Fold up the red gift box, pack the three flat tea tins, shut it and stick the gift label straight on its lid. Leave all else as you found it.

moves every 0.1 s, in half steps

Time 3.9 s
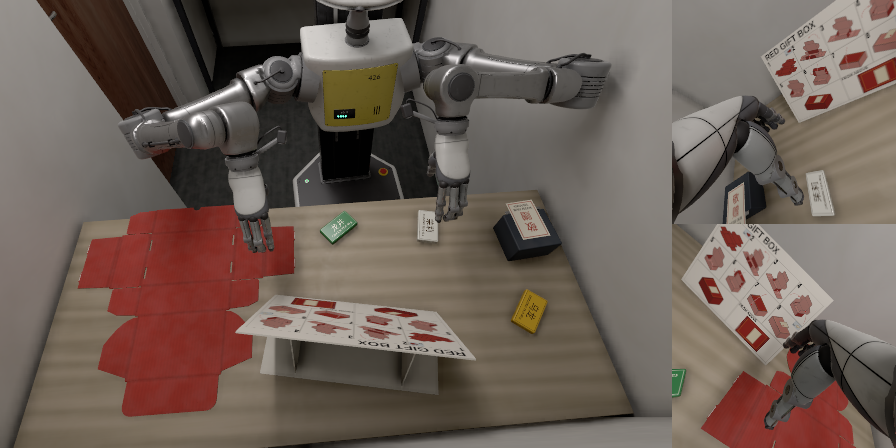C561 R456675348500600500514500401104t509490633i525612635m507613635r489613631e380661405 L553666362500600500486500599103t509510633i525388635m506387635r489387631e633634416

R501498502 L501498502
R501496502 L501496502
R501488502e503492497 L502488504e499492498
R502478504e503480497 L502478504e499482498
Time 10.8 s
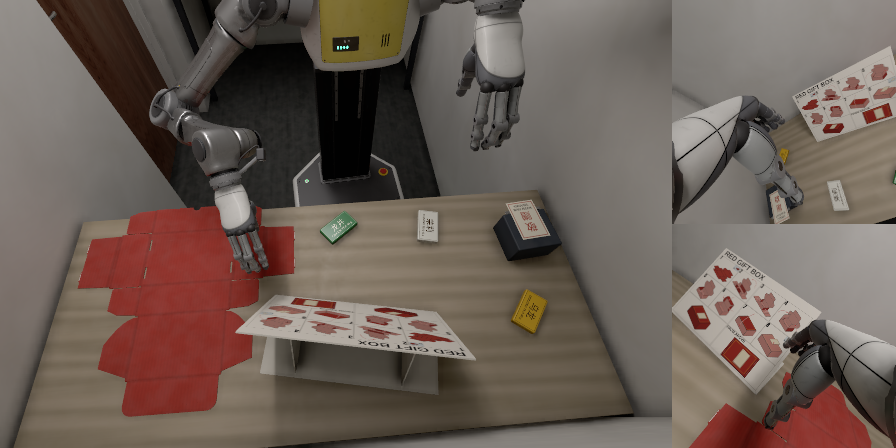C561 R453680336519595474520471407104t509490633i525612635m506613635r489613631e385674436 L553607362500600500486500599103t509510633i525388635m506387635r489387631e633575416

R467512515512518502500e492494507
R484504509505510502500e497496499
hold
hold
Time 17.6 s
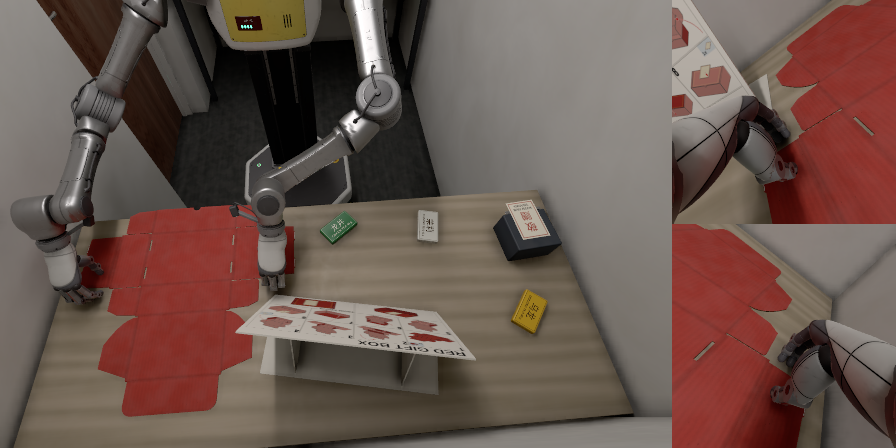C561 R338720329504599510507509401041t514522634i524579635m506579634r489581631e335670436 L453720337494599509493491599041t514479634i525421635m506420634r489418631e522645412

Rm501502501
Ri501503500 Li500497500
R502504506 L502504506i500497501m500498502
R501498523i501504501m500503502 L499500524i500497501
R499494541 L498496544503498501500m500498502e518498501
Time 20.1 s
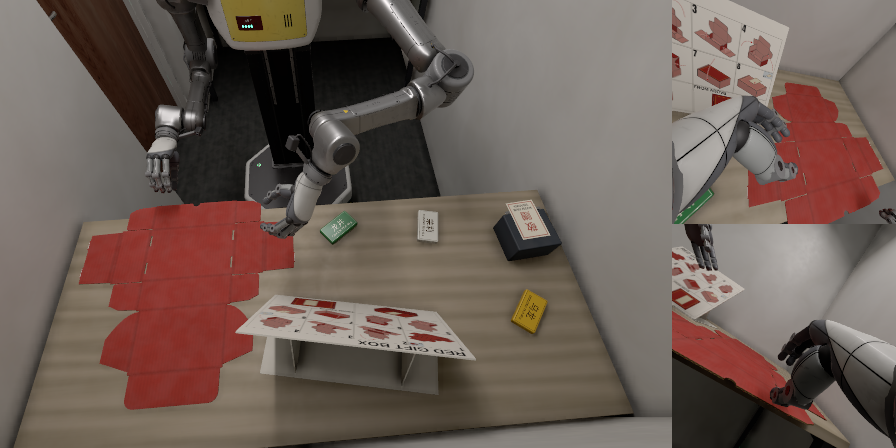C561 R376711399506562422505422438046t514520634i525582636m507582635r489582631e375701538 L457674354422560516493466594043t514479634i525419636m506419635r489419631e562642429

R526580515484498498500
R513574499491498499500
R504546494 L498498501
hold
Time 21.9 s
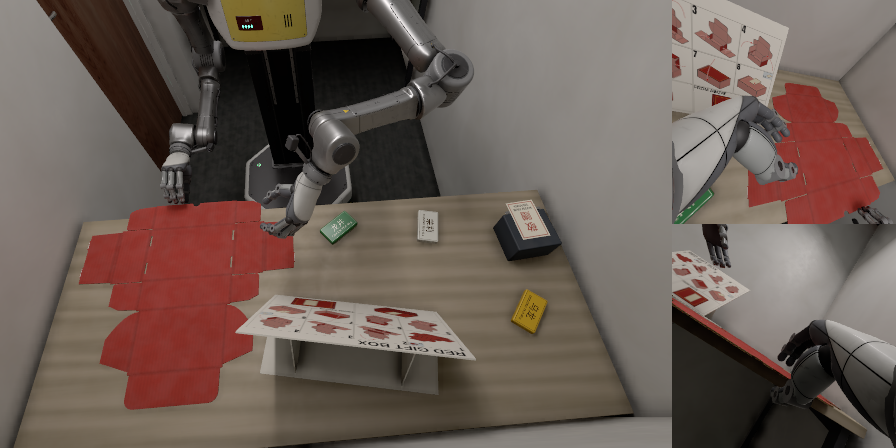C561 R379723396507557418505418443041t514522634i525579635m507580635r489580631e382703535 L457674354422560516493466594043t514479634i525419636m506419635r489419631e562642429

R502498467t500502500i500497500m500497500r500498500
R502498469t500502500i500496500m500495500r500495500
R501498471i500495500r500495500 L500498504
R501498482t501503500i500495500m500495500r500495500
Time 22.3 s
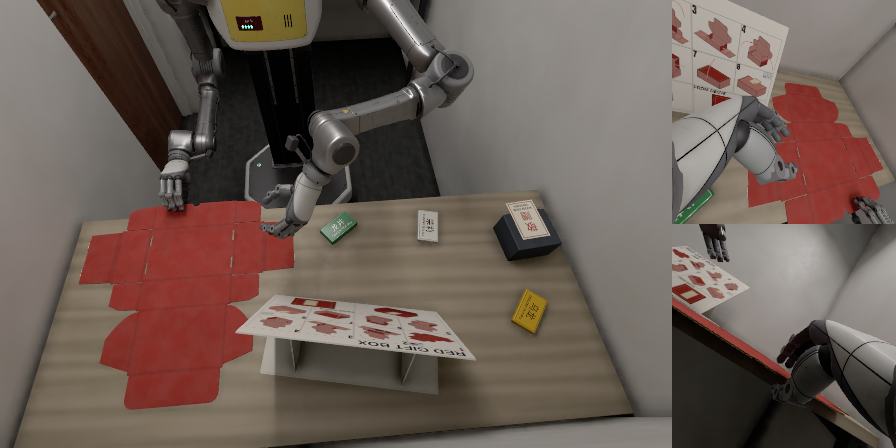C561 R380723389507557418505418443034t514525634i525574635m506576635r489575631e381705529 L457674354422560516493466594043t514479634i525419636m506419635r489419631e562642429

Rt500503500i500495500m500495500r500495500
Ri500495500m500495500r500495500
Rt500503500i500495500m500495500r500495500
Rt500503500i500495500m500495500r500495500
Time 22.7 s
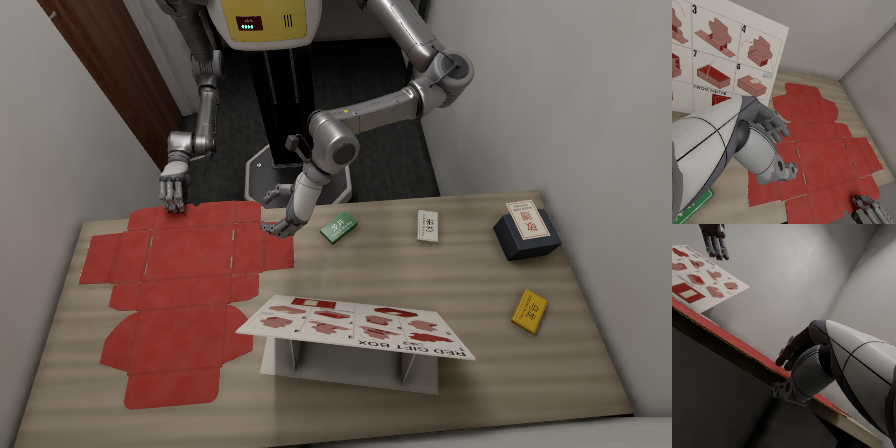C561 R380723388507557418505418443026t515528634i525569635m506571635r489570631e382705528 L457674354422560516493466594043t514479634i525419636m506419635r489419631e562642429

Rt500503500i500495500m500495500r500495500
Rt501503500i500495500m500495500r500495500
Rt501504500i500495500m500495500r500495500
Ri500494500m500495500r500495500
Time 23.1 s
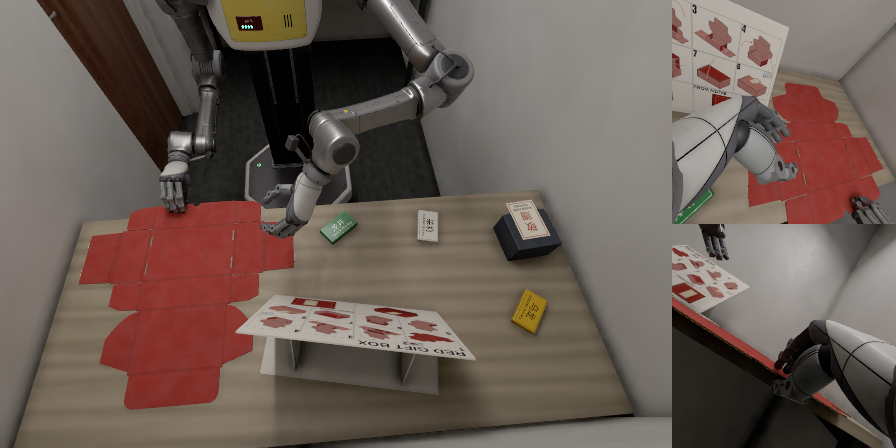C561 R380723388507557418505418443014t516532634i525562636m506563635r489563631e382705528 L457674354422560516493466594043t514479634i525419636m506419635r489419631e562642429

Rt501504501i500494500m500495500r500495500
Rt501504501i500494500m500495500r500495500
Rt501505500i500499499m500495500r500496500
Rt501513496i498491496m500497498r500495500
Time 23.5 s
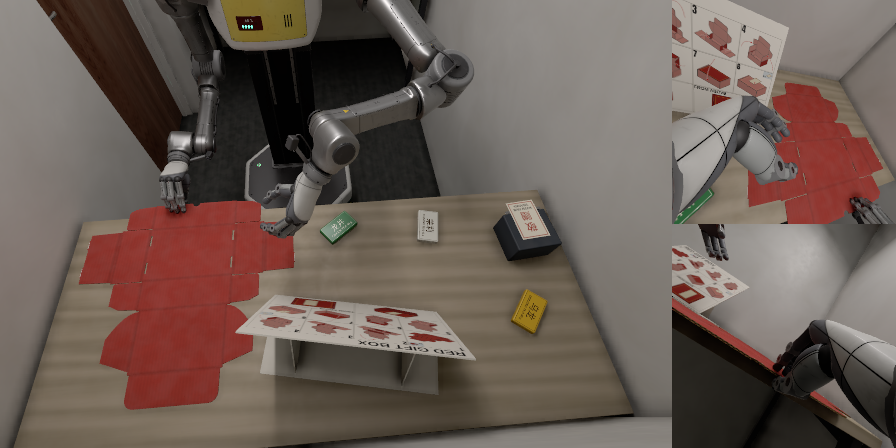C561 R380723388507557418505418443008t516534635i526558637m507559636r489557631e382705528 L457674354422560516493466594043t514479634i525419636m506419635r489419631e562642429

Rt503530488i496483492m499492495
Rt506543477i494475487m499487492r500493497
R499500503504500500500t505541477i494475487m499486492r500491496
R498490520515500500500t505539479i494474487m499485492
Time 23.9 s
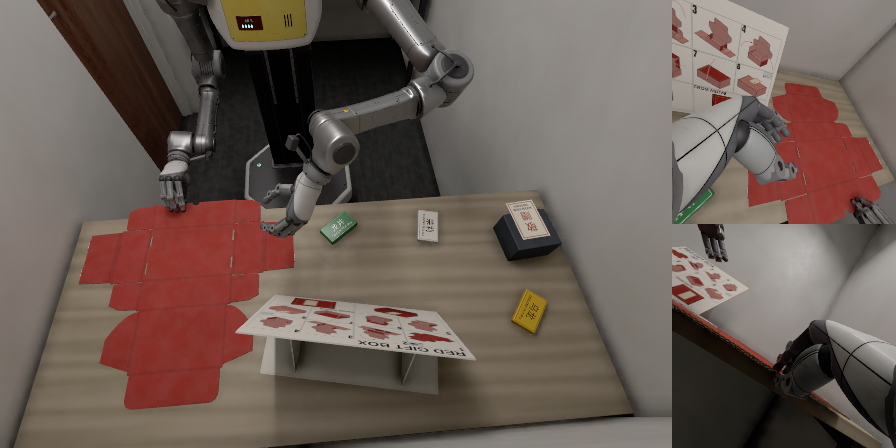C561 R380722388507557418505418444001t517541633i525557635m506559635r489556632e382705528 L457674354422560516493466594043t514479634i525419636m506419635r489419631e562642429

R496476538530500501500t504537480r500491495
R496466549542502502500t504537480i494473486
R496460549551502503500t504538479i494474486r500492496
R496458543555500503500t504538479r500494497
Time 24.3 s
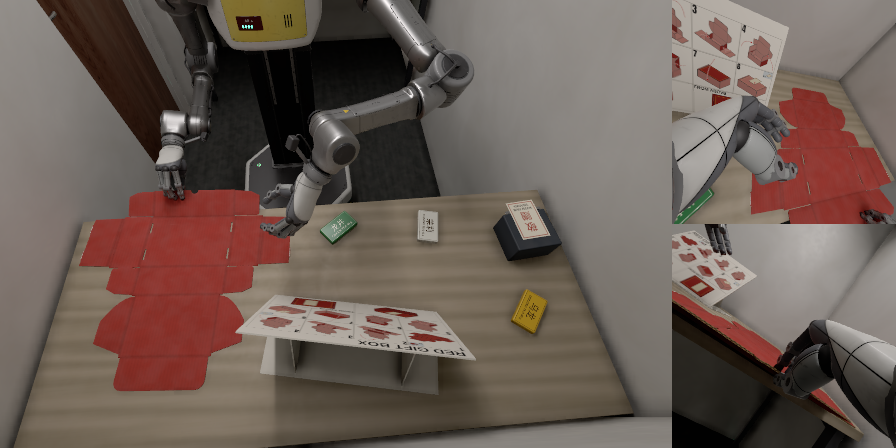C561 R379716397505576435507435425000t517540633i525556635m503556634r489553630e374702535 L457674354422560516493466594043t514479634i525419636m506419635r489419631e562642429

R496464534558498500500t504538479r500495498e405494459
R493474520557490486500t503538480
R491484510555482471500t503538480
R496498500544484469500t503538479
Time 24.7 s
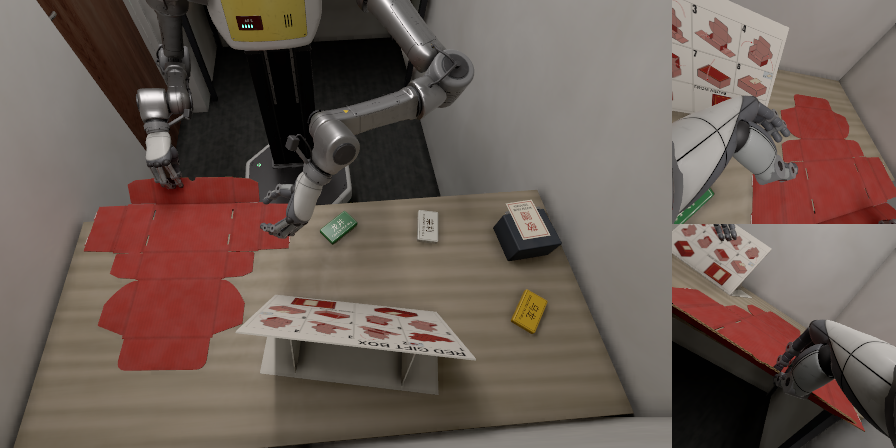C561 R378711403515593468509466406000t517540633i525555635m503556634r488553630e349698524 L457674354422560516493466594043t514479634i525419636m506419635r489419631e562642429

R501512493531488476500t503539479i494476487m502489494
R510524492523494482500t503539479i494477488
R515530494518496486500t503539478
R516530496511498491500t503539478m502490495
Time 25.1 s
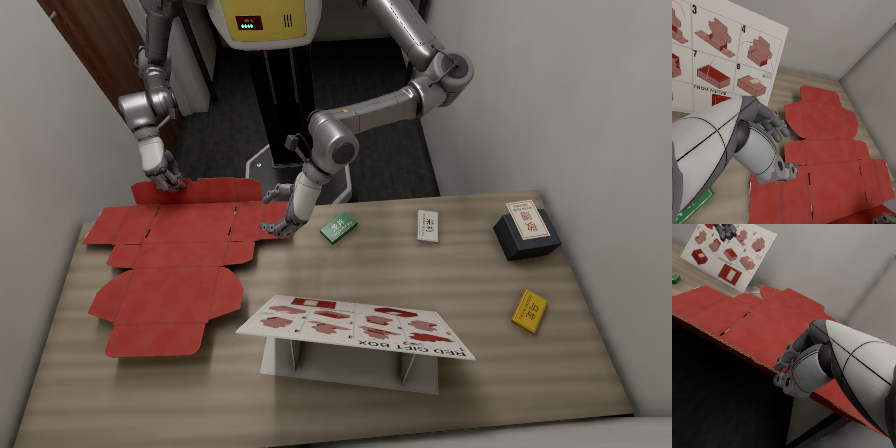C561 R380713402527595483511479403000t517539633i525554635m504555633r488553630e340696516 L457674354422560516493466594043t514479634i525419636m506419635r489419631e562642429

R516526498t502539478
R514516498t502539479i494478487m501492496
R511508500503500497500t502539479m500493497
R506504500t502539479
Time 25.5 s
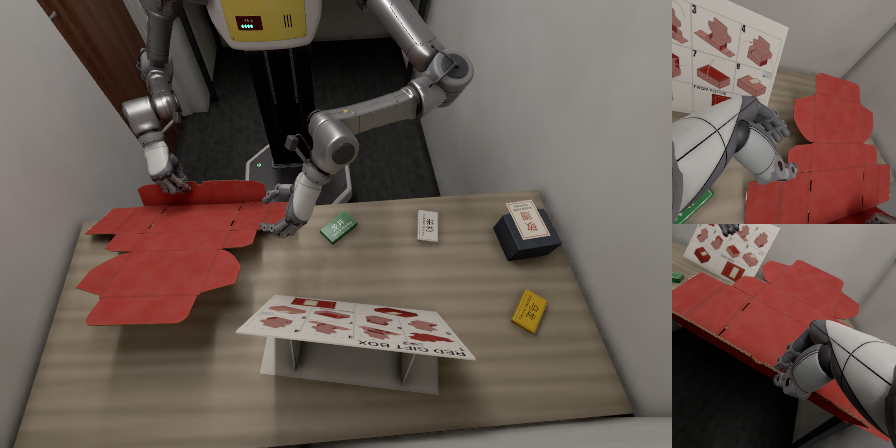C561 R383716402530594486511482402000t517540633i525553635m506554633r488552630e341697515 L457674354422560516493466594043t514479634i525419636m506419635r489419631e562642429

R504504498t502539479
Rt502539479
Rt502539479m499494498
Rt501539479e509506494
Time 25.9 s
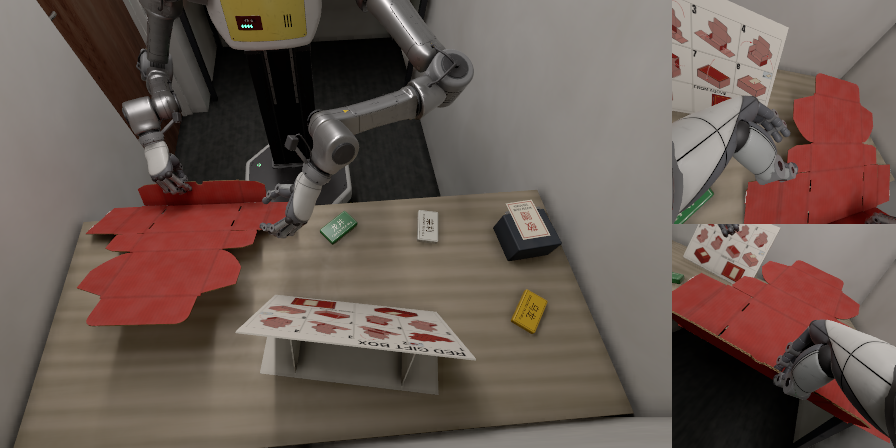C561 R383716402530594486511482402000t517540633i525553635m507554633r488552630e341697515 L457674354422560516493466594043t514479634i525419636m506419635r489419631e562642429

Rt501539479m499494497e535520496
Rt501539479e566534497
Rt501539479e582538495
Rt501539479e589536490
